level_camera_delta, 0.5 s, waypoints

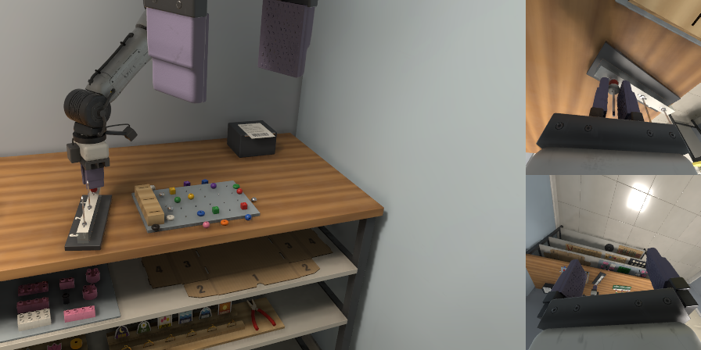R -12 82 342, 0 100 0, -62 0 -78, 94. L -347 539 1032, 0 100 0, 56 0 -83, 18. Base. Camera 610, 3 43 90, 100 -8 0

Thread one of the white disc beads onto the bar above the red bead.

R500500500 L500500500500500500515
